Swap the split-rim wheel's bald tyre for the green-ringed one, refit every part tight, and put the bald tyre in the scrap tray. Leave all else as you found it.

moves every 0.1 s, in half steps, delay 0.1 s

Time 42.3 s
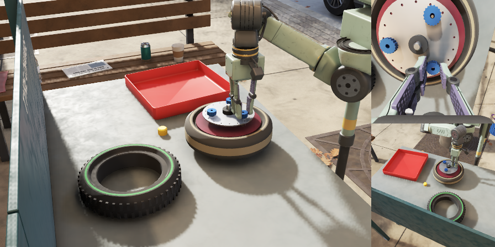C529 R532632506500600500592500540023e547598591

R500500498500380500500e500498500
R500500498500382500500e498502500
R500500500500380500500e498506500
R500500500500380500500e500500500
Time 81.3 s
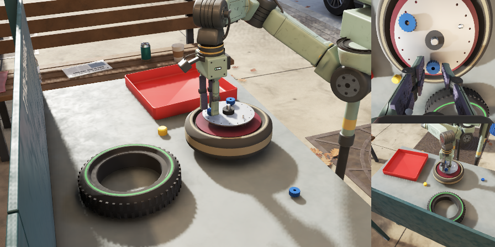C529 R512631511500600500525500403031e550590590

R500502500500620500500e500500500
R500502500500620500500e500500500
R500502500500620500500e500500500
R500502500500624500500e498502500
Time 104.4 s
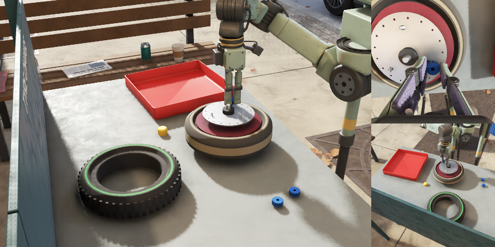C529 R526632526500600500468500595023e559599605

R500498498500404500500
R500498498500452500500
hold
hold
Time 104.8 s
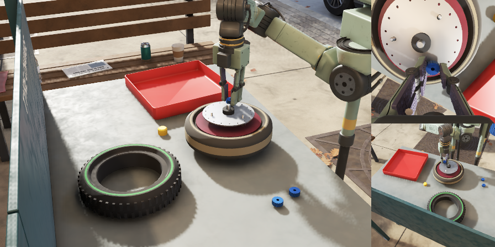C529 R525632526500600500418500558023e556603605

R500496498500550500510
R500494498500600500508e534446506
R500494500500622500500
R501498502500622500500
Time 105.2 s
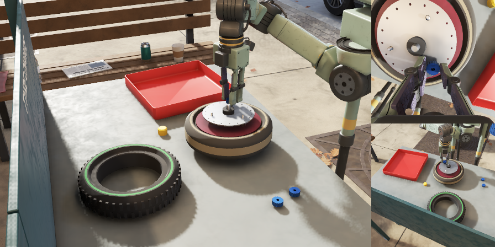C529 R525632526500600500441500581028e559598605

R500502502500622500500e531458501
R500500500500622502500e512484501
R500500498498620501500e506496501
R500500500498624500500e504498501
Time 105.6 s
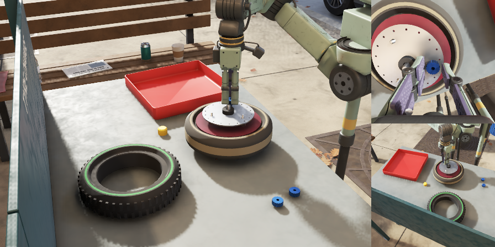C529 R526631526500600501526500597031e565589605

R500500502500622500500e498502500
R500500500500620500500e492510500
R500500500500620500500e498504500
R500500500500622500500e500500500
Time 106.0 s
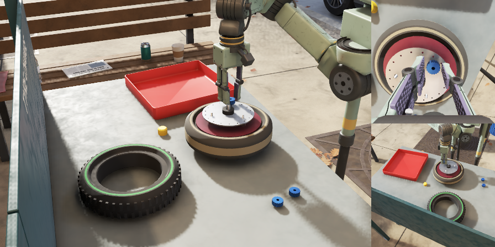C529 R526631526500600500592500539031e565589605

R500500500500624500500e502496500
R500500500498622500500e500500500
R500500500500622500500e498506501
R500500500500620500500e500500500
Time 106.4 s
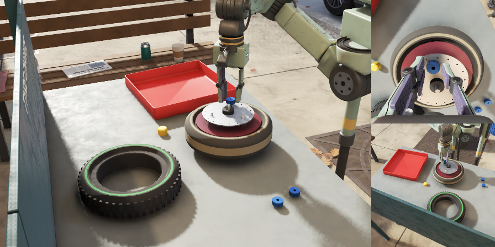C529 R525631526500600500588500452031e565589605

R500500498500622500500e502496500
R500500500500624500500e500498500
R500500500500620500500e498504500
R500500500500620500500e504496499
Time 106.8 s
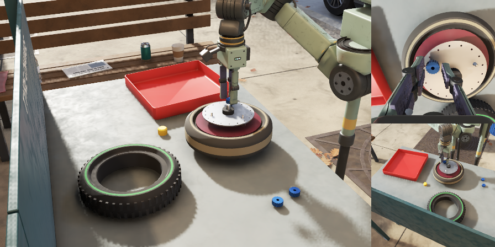C529 R526631526500600500529500404031e565589605

R500502500500624500500e504496501
R500504500500622500500e500502502
R500504500500622500500e495508503
R500502500500606500486e504494499
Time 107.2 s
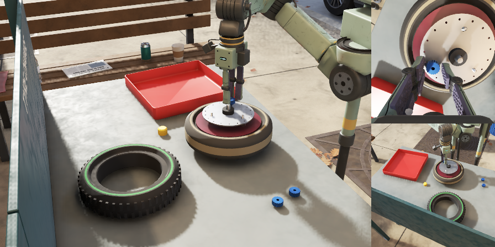C529 R526632526500600500435500424031e565589605

R500498500500522500500
R500498500500432500500
R500500500500386500500
R500500500500380500500e471546501
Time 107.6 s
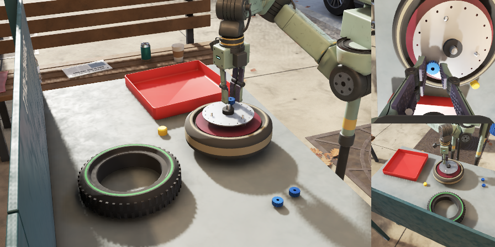C529 R525632526500600500421500438024e563592605

R500500500500378500500e482530500
R500500500500378500492e492514500
R500500500500378500500e500500500
R500500500500378500500e500500500
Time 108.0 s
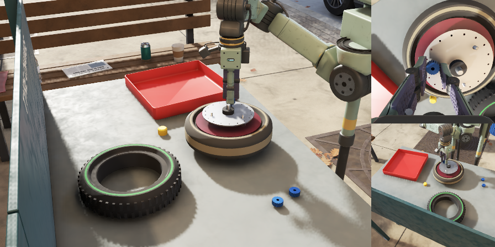C529 R526632526500600500487500401023e559599605

R500500500500378500500e498504500
R500500500500378500500e500500500
R500500500500378500500e504490499
R500500500500378500500e502496500
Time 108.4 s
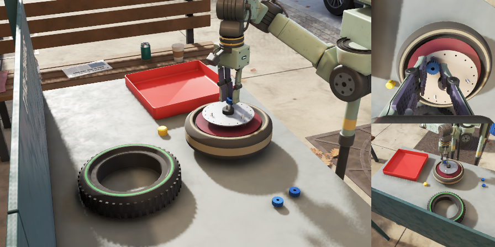C529 R526632526500600500577500437023e559599605

R498500500500380500500e498502500
R498500500500378500500e500500500
R498500500500378502500e500500500
R498500500500378500500e496506499
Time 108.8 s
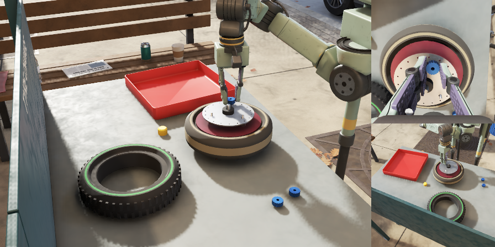C529 R526632526500600500600500509023e559598605

R498500500500378500500e498502500
R498500500500376502500e500500500
R498500500500378502500e504496501
R499500498500380500500e500500500
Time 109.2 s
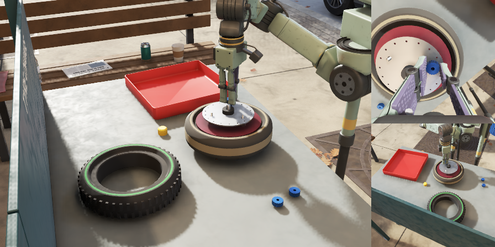C529 R526632526500600500544500590023e559599605

R499500498500378500500e500498500
R500500498500376500500e502496500
R500500498500378500500e494510501
R500500498500386500500
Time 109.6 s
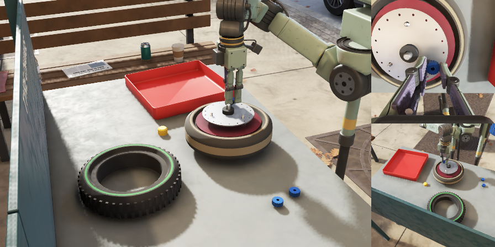C529 R526632526500600500458500591023e559598605

R500500498500426500500
R500500498498472500500
hold
R500500498500500500500
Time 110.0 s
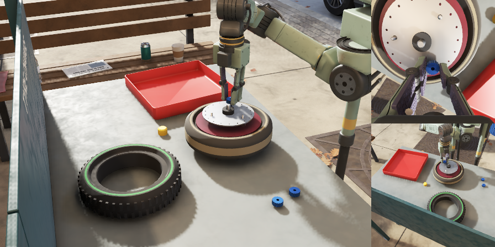C529 R525632526500600500417500556023e556603605

R500500498500510500510e506490501
R500500498500550500508e519470505
R500498500500596500500
R500496502500620500500e540440503
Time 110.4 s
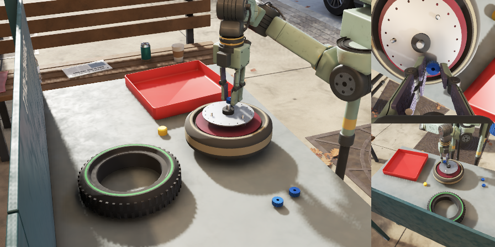C529 R525632526500600500425500567028e557601605

R500498500498620500500
R500502500498620500500e529460501
R500500500500620500500e510486500
R500500500500622500500e504492499
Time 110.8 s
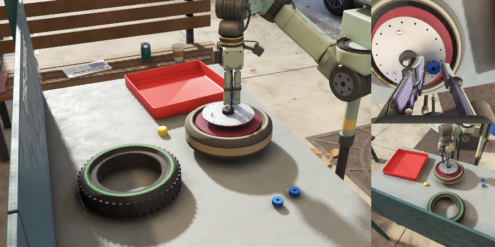C529 R526631526500600500504500600031e565590605

R500500500500622500500e502498500
R500500500500622500500e500502502
R500500500500622500500e498504501
R500500500500622500500e498502500
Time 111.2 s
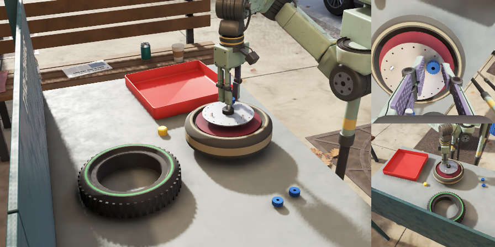C529 R526631526500600500581500559031e565589605

R500500500500620500500e504496501
R500500500500622500500e502498500
R500500500500622500500e498504501
R500500500500622500500e500502500
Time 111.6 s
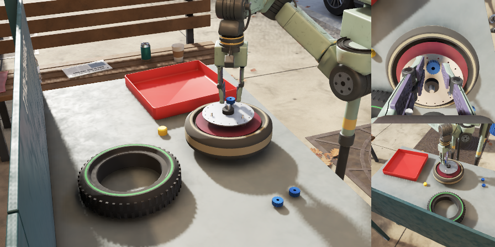C529 R526631526500600500596500473031e565588605

R500500500500624500500e502500500
R500500500500624500500e498502500
R500500500500620500500e498504501
R500500500500622500500e498504501
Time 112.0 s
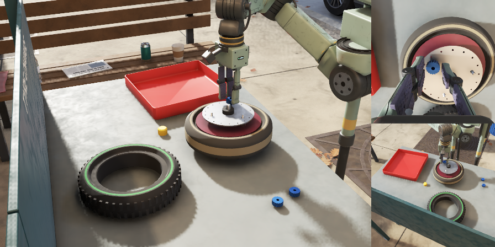C529 R526631526500600500540500408031e565589605

R500500500500622500500e504494501
R500502500500620500500e504494499
R500502500500624500500e500502500
R500502500500622500500e494510501
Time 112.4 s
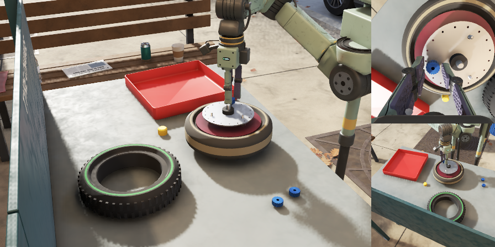C529 R526632526500600500453500412031e565588605

R500500500500606500486e504492499
R500500500500522500500
R500500500500434500500
R500500500500388500500e459562501
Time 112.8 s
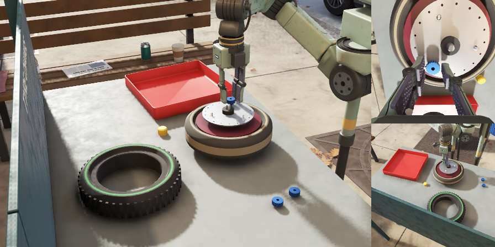C529 R526632526500600500411500454027e565589605

R500500500500378500500e467548498
R500500500500376500500e482526498
R500500500500378500492e494508499
R500500500500378500500e500500500
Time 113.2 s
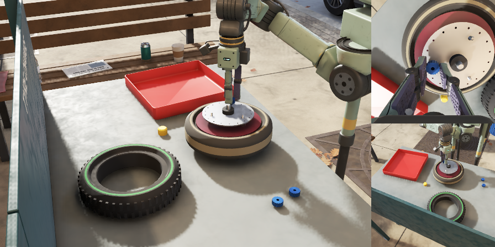C529 R526632526500600500476500403023e559598605

R500500500500378500500e500500500
R500500500500378500500e498504500
R500500500500376500500e500500500
R500500500500378500500e506492501
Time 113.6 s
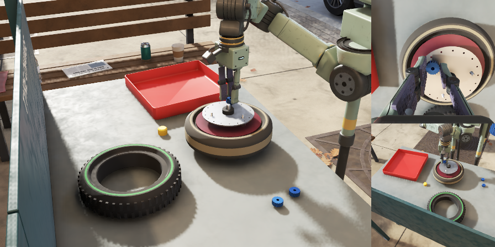C529 R526632526500600500552500414023e559599605

R500500500500378500500e502496500
R498500500500380500500e496504499
R498500500500376500500e500502502
R498500500500378502500e500502500
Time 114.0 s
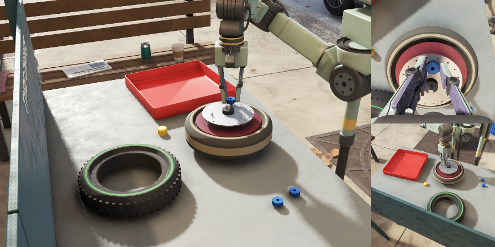C529 R526632526500600500600500499023e559598605

R498500500500378500500e498506501
R498500500500378500500e498502500
R498500500500376500500e506492501
R498500500500380500500e504494501
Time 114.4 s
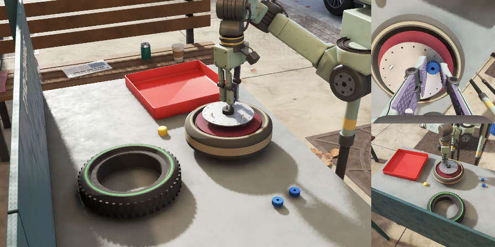C529 R526631526500600500563500578023e558599605

R499500498500380500500e498504501
R499500498500380500500e498502500
R500500498500376500500e501500502
R500502498500380500500e494512501
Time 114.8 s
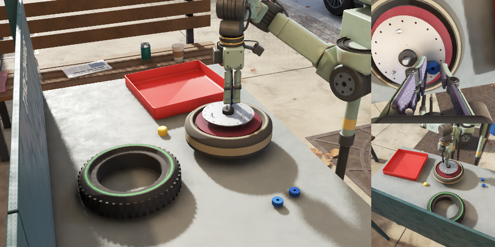C529 R526631526500600500479500598023e559598605

R500502498500386500500
R500502498500426500500e482528496
hold
R500502498500496500500
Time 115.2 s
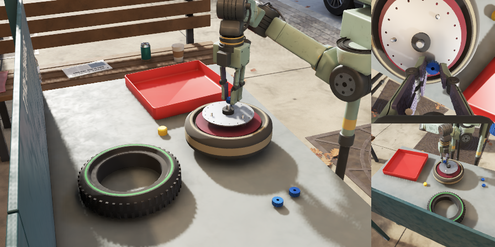C529 R525631526500600500420500560023e556603605

hold
R500502498500508500510
R500500498500550500508
R500500500500596500500
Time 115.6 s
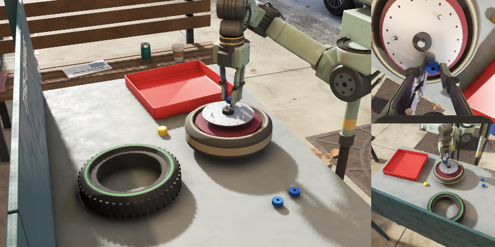C529 R525632526500600500418500557025e556602605

R501498502498620500500e540440505
R500498502498620500500
R498500500500620500500e529458499
R500500500500622500500e511486498
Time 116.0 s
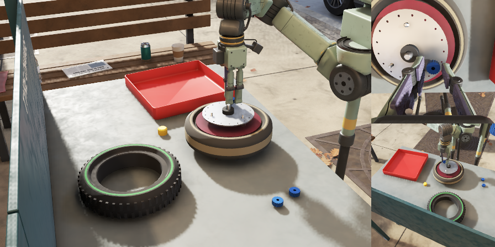C529 R526631526500600500482500598031e563592606

R500500500500620500500e504494499
R500500500500622500500e502496500
R500500500500620500500e498504501
R500500500500620500500e498504501
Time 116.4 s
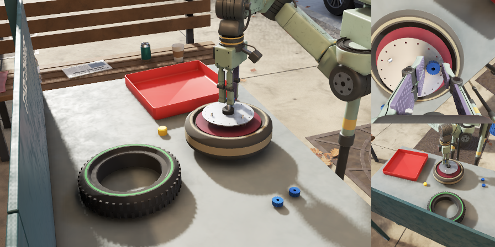C529 R525631526500600500567500575031e565589605

R500500500500624500500e500504502
R500500500500620500500e504496501
R500500500500620500500e502498500
R500500500500620500500e498504501
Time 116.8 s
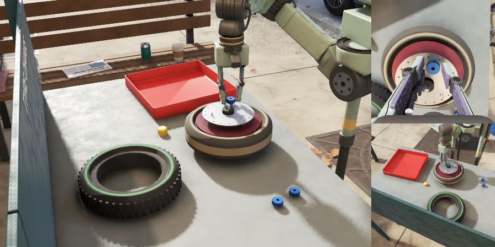C529 R526631526500600500600500495031e565589605

R500500500500620500500e500502502
R500500500500622500500e500500500
R500500500500622500500e504496501
R500500500500620500500e500500500
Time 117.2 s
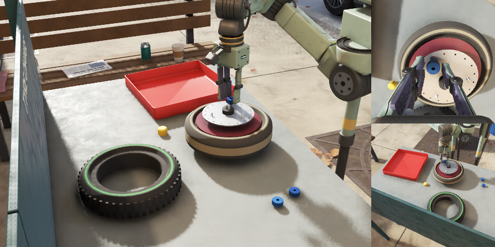C529 R526631526500600500558500419031e565589605

R500500500500622500500e496506501
R500500500500622500500e500500500
R500502500500620500500e502496499
R500502500500624500500e500498498
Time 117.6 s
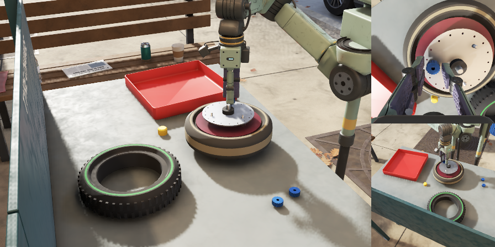C529 R525631526500600500474500403031e565589605

R500500500500622500500e498502500
R500500500500604500486e504494499
R500500500500520500500
R500500500500432500500
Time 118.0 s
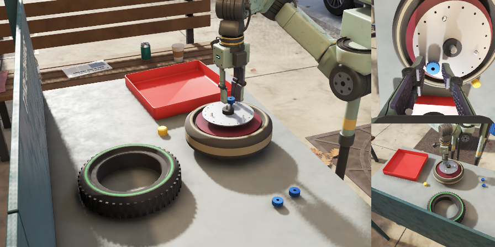C529 R525632526500600500410500456030e565588605

R500500500500388500500e459562501
R500500500500376500500e467548498
R500500500500376500500e482526498
R500500500500380500492e494508499
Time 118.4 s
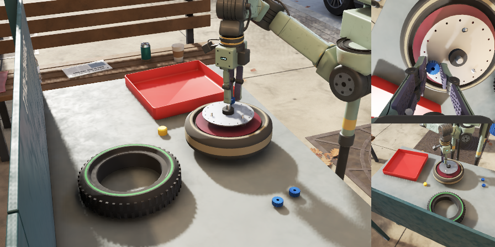C529 R526631526500600500456500410023e559598605

R500500500500380500500e500500500
R500500500500378500500e500500500
R500500500500378500500e500500500
R500500500500378500500e502496500
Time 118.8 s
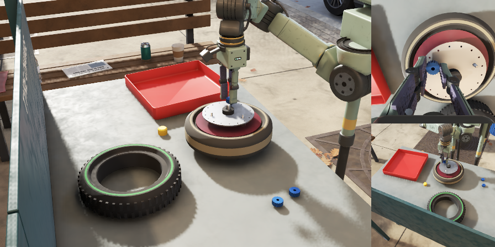C529 R526631526500600500542500409023e559599605

R500500500500378500500e504494501
R500500500500380500500e500500500
R500500500500380500500e496506499
R500500500500376500500e500500500
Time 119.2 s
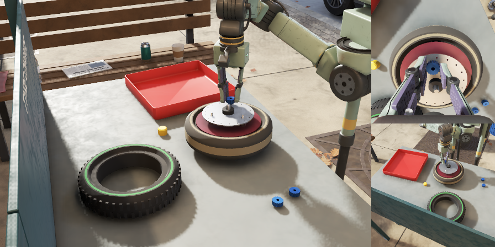C529 R526631526500600500597500476023e559598605

R500500500500380500500e500500500
R500500500500380500500e500500500
R500500500500376500500e500500500
R500500500500380500500e502496500
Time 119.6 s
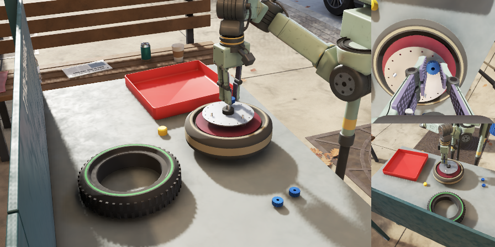C529 R526631526500600500579500562023e559599605

R500500500500378500500e500500500
R500500500500378500500e496506499
R500500500500378500500e498504500
R500500500500380500500e502498500
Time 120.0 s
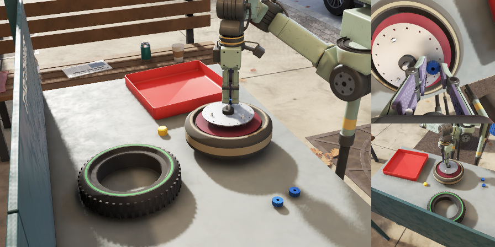C529 R526631526500600500501500600023e558599605

R500500500500380500500e494508499
R500500498500384500500
R500500498500428500500
R500500500500472500500
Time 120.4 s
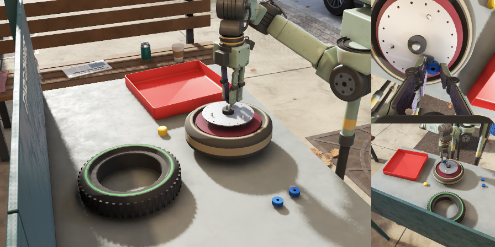C529 R526631526500600500424500565023e557602605

hold
hold
R500500500500550500510e519470505
R500500498500600500508
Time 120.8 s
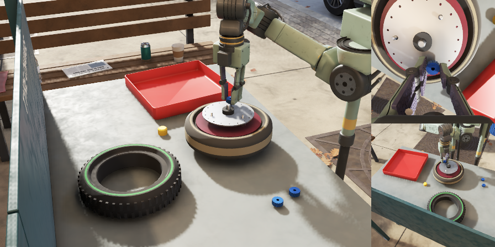C529 R526631526500600500417500556023e555604605

R500500500500622500500
R500500500500624500500e543436502
R500500500500622500500e529456499
R500498500500620500500e516478500
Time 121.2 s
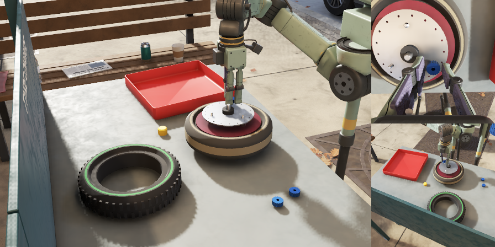C529 R525632526500600500483500598031e563592605

R500500500498620500500e508494502
R500500500500620500500e501500502
R500500500500620500500e498504501
R500500500500620500500e498506501
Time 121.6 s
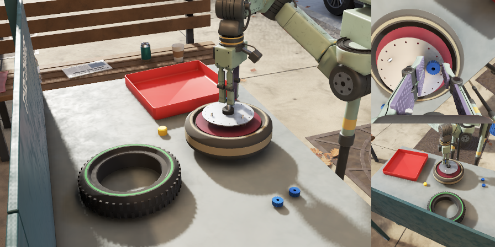C529 R526631526500600500566500575031e565589605

R500500500500622500500e504498501
R500500500500620500500e504496501
R500500500500624500500e498502501
R500500500500622500500e493510503
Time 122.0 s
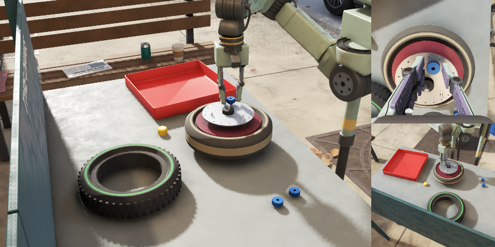C529 R526631526500600500600500496031e565588605

R500500500500620500500e498504500
R500500500500622500500e500500500
R500500500500622500500e502496499
R500500500500622500500e500500500
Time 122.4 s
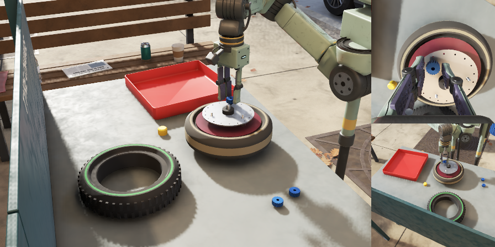C529 R526631526500600500559500419031e565589605

R500500500500622500500e496506499
R500500500500620500500e500498500
R500500500500620500500e502496499
R500500500500622500500e500500500
